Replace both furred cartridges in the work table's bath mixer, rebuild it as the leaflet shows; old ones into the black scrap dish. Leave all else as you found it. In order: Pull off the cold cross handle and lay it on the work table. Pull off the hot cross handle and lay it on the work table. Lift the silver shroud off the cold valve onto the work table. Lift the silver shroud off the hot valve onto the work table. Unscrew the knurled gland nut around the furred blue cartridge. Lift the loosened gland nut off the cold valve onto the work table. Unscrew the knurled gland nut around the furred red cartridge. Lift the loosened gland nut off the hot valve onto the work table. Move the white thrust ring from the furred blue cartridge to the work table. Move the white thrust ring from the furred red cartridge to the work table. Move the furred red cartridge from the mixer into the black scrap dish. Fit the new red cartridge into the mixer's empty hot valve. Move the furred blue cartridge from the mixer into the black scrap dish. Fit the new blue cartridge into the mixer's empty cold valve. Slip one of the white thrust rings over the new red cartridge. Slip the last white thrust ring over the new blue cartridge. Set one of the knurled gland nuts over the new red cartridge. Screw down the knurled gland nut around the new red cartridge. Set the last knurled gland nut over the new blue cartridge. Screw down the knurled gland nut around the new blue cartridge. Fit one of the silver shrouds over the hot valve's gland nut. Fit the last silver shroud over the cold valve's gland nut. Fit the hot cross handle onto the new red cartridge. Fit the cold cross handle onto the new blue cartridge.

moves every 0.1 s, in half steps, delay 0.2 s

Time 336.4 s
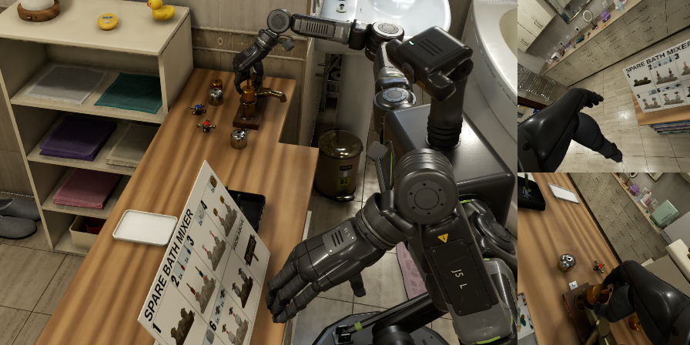C539 R493732626500600500408500461020t515522624i515569625m507545563r490543556l478542551e589689621 L517658373500600500599500515096t515512623i521394624m504394625r487393622l472396602e578673352

hold
R499498498500514500500
R499498498500528500500
R499498498500534500500t502523494
R500498500501536502500
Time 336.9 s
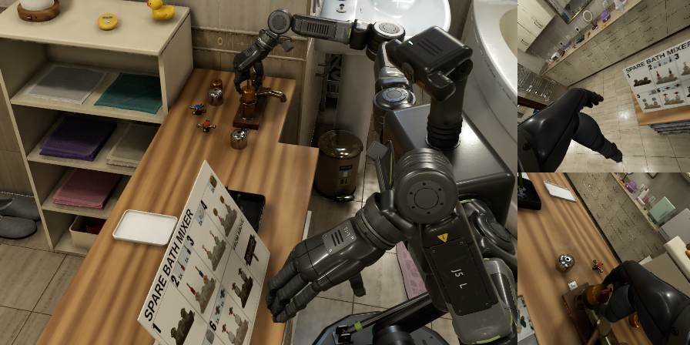C539 R493732626500600500405500467020t513522624i515569625m507545563r490543556l478542551e589689620 L517658373500600500599500515096t515512623i521394624m504394625r487393622l472396602e578673352

R500498500501536502500
R500498500500536500500
R499498498500536500500t505523494
R499498498500534500500
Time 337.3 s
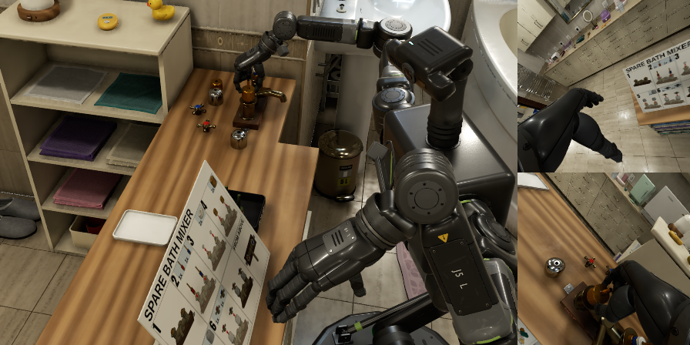C539 R493732626500600500400500493020t513522624i515569625m507545563r490543556l478542551e594687620 L517658373500600500599500515096t515512623i521394624m504394625r487393622l472396602e578673352

R499498498500520500500
hold
hold
Rt503518496i502485496
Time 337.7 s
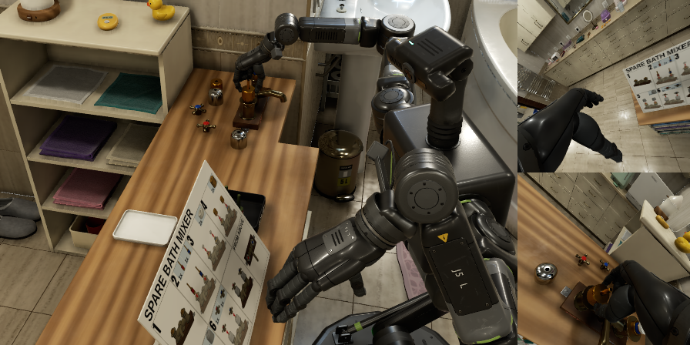C539 R493732626500600500401500512020t513522624i515569625m507545563r490543556l478542551e595684619 L517658373500600500599500515096t515512623i521394624m504394625r487393622l472396602e578673352

Rt501506499i501495499
Rt500499500i500501500
Rt500499500i500501500
Rt500499500i500502500
Rt500499500i500502500
Rt501495500i500505500m500499502r500499501l500499501
Rt502489500i500511500m500499505r500499502l500500503
Rt502489500i500512500m500500506r500498506l501498505
Rt501494500m500500506r500499504l500499503
